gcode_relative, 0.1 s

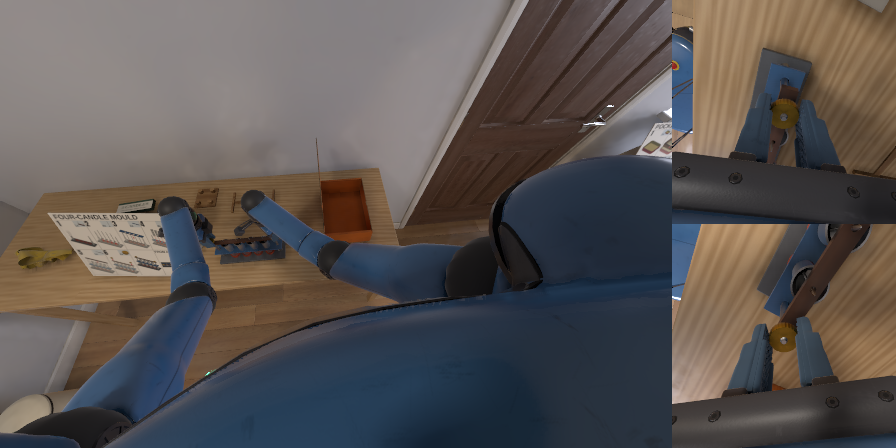R 547 59 957, 0 0 -100, 91 42 -1, 25. L 614 289 955, 0 0 -100, 98 -19 0, 25. Base. Camera 91 -24 1739, 46 -18 -87, -37 -93 0

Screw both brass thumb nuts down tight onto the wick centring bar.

T1 G91 G1 X0.0 Y0.0 Z0.0 A0.1 B0.1 C-11.9 S0.5
T2 G91 G1 X0.0 Y0.0 Z0.0 A-0.2 B0.1 C-9.7 S0.0
